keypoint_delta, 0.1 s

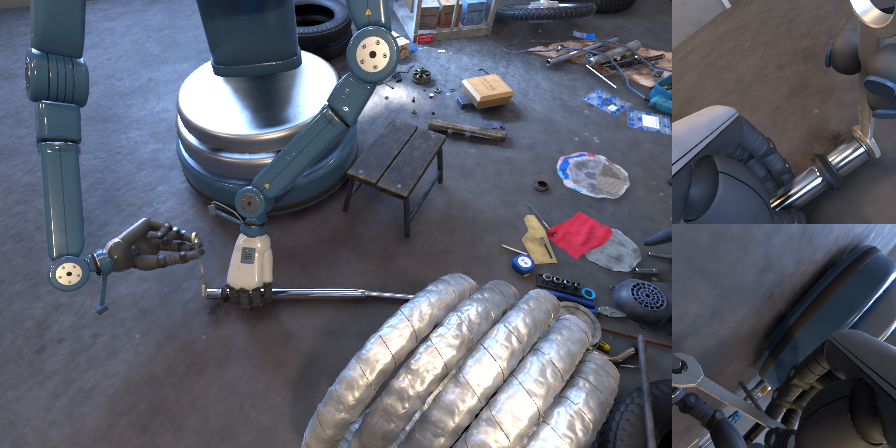R -386 845 626, 100 9 2, -5 31 95, 6, tips 21 51 177, 33 78 178, 9 79 178, -14 61 79, -31 59 72. L -271 981 578, -9 100 0, 7 0 100, 20, tips 22 -45 177, 30 -87 178, 6 -86 177, -18 -85 173, -39 -83 155. Camera 1002, -2 77 64, 100 3 0

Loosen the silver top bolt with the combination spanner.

R499501500500502506501499494t506528490i497484493m499490495r500500500l501500500 L501503502499500504499500495t500501500i499499500m500499500r500499500l500499500
